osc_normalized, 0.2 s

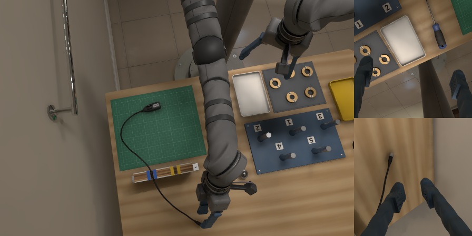R 846 -183 183, 59 -13 -79, 80 16 57, 26. L 416 2 299, 0 0 -100, -46 -89 0, 124. Camera 726 -259 953, -23 0 -97, 2 100 0

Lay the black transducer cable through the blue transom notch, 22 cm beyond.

done
